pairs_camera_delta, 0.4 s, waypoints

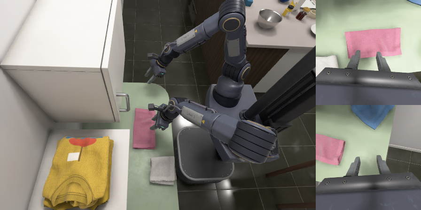R -56 -156 1023, -58 55 61, -32 -84 45, 43. L -22 94 881, -48 41 77, 15 -83 53, 42. Base. Camera 1735, 9 -51 -85

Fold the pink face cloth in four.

R: position x=-1 y=-3 z=+0 rotation rx=-1.1 ry=+0.7 rz=+0.9 | L: position x=-1 y=-2 z=+0 rotation rx=+0.3 ry=-0.2 rz=-0.3 | base forward=+1 left=+0 turn_left=+0.0
